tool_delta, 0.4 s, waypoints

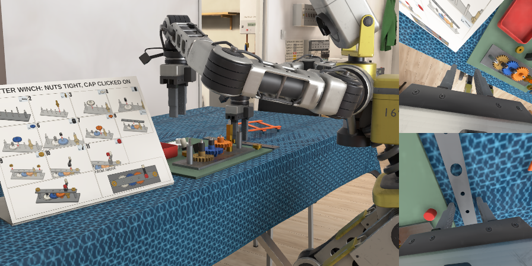R 138 348 1742, 1 100 0, 60 0 80, 51. L -56 187 1290, -1 100 0, 37 0 93, 41. Base. Camera 367, 0 19 98, 100 0 0

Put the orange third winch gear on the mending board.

R494480433500500500487 L500500500
